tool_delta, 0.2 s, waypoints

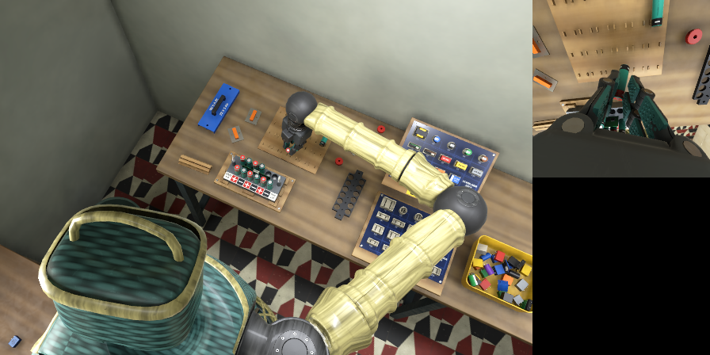R 99 1362 617, -3 100 -3, 65 0 -76, 17. Base. Camera 2269, 1 94 35, 100 -1 0

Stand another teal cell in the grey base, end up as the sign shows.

R476503496501483509483 B500500500
